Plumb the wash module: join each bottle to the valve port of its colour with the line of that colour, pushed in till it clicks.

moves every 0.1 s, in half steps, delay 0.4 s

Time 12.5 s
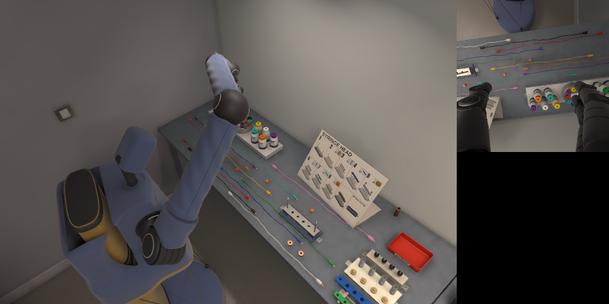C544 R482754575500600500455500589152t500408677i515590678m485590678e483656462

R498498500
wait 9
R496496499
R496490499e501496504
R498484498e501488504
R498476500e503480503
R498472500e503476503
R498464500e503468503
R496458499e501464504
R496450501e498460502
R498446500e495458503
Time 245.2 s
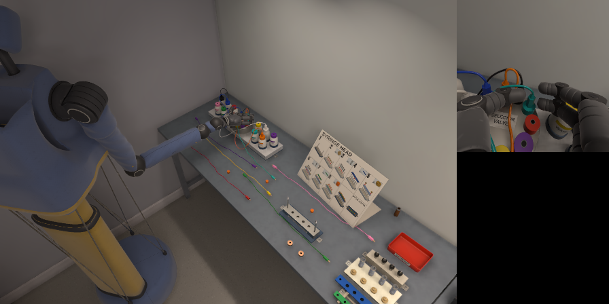C544 R498817649576532557564480426019t500477659i515518660m485519660e338802543

hold
hold
hold
hold
hold
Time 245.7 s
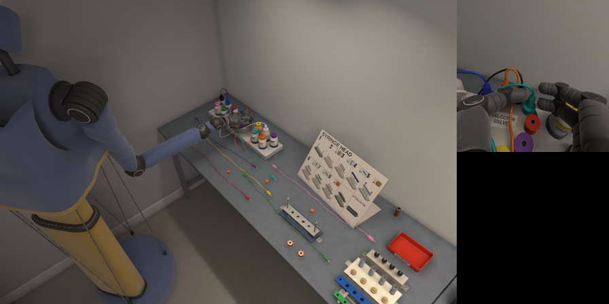C544 R498817649576532557564480426017t500480659i515518660m485519660e338801543

hold
hold
R497478497t500498500i500502501m500501501
R494458493498500502500
R483438479491500514500t500498500
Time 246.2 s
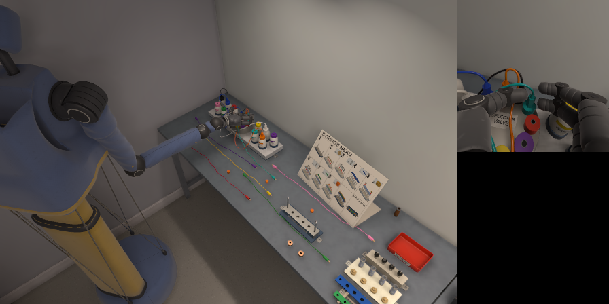C544 R498817649576532557564480426016t500480659i515518660m485519660e338801543

R475430460485500526500m500501500
R475436440480502533500
R478462419474504540500
R488484408474506542500t500501500
R499498402474506542500e609510448
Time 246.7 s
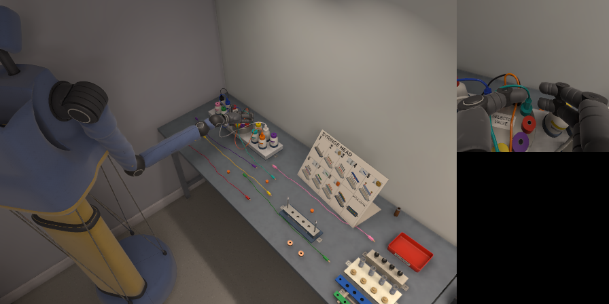C544 R496809646573540555566481427019t500478659i515520660m485519660e336801545

R506508394474506542500e639514413
R513512389476506540500e648508399
R519518388477506538500e632498408
R525520386477506536500e613488427
R529522389479504533500e591484448
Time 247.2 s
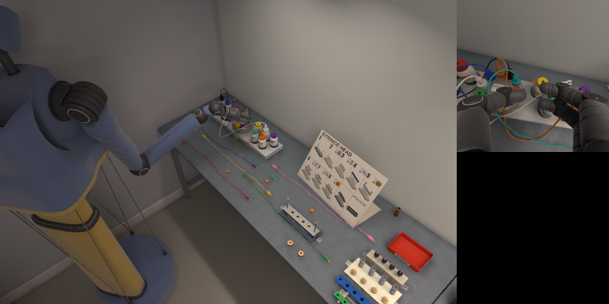C544 R493803623554573541568489428019t500478659i515520660m485520660e355802536

R534526390480504529500
R538528392483506526500
R540530393483506524500
R543532395484506522500
R545534396486506519500
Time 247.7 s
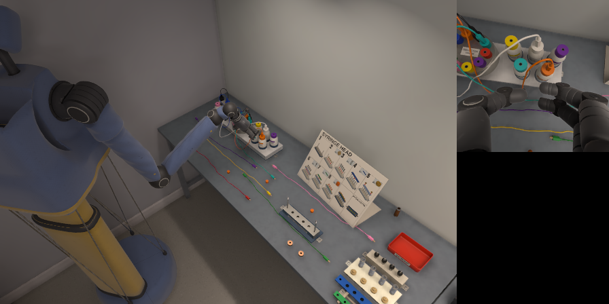C544 R499810593530593523567496426019t500479659i515520660m485520660e381801517

R546536400487504517500
R546540402487504515500
R543544413488504513500
R539546424490504510500
R531544442493502508500
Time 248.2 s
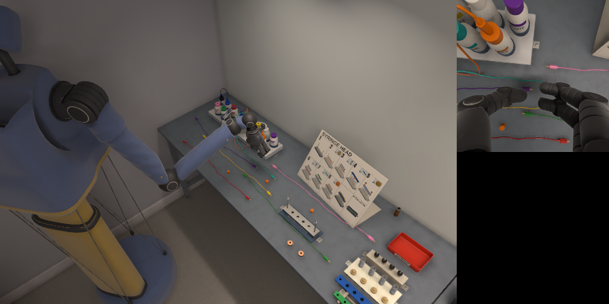C544 R510820565511599509563500423019t500479659i515520660m485520660e394797509

R520540461
R511532477496500501500
R502522489
R499508494
R497502497
